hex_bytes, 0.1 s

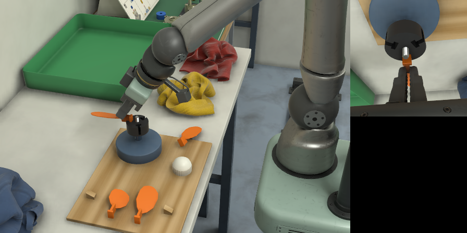R -129 702 977, -51 85 15, -27 1 -96, 4. Camera 816, -1 59 81, 100 1 0

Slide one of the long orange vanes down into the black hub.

81C800829800800800FF8
